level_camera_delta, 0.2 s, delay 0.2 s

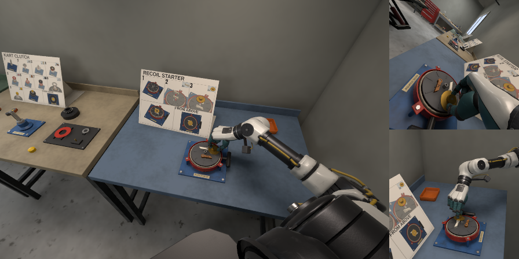R 89 610 472, -20 98 9, -93 -22 31, 11, tips 15 28 124, 15 63 125, 6 44 74, -10 40 66, -22 39 60. Base. Camera 690, 0 72 69, 100 0 0

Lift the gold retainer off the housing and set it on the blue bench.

R500489501500501500489t501515495i502485495m500500495r500500495l502500495 B500500500
